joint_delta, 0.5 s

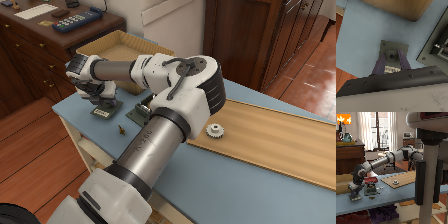R joints -6 99 -102 102 -108 67 73, 592 479 38, 30 28 -91, 66 -75 -1, 34. Torso joints 576. Base. Camera 340 -130 576, 48 54 -70, 72 -70 -5

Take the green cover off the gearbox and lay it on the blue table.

R498485485496481489506516 B500500500
